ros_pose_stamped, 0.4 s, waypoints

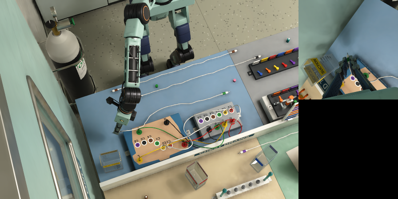R 647 -422 966, 11 -34 -94, -82 50 -27, 10. Base. Camera 1317 -436 2838, -38 10 -92, 31 95 -2
pose: {position: {x: 0.6472, y: -0.4218, z: 0.9655}, orientation: {x: 0.470, y: -0.864, z: 0.177, w: 0.034}}
gripper: {position: 0.0097}
base: {forward: 0.0000, left: 0.0000, turn_left: 0.000}

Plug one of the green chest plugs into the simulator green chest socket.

pose: {position: {x: 0.6866, y: -0.3795, z: 0.9990}, orientation: {x: 0.343, y: -0.927, z: 0.097, w: -0.115}}
gripper: {position: 0.0057}
base: {forward: 0.0001, left: 0.0000, turn_left: 0.000}
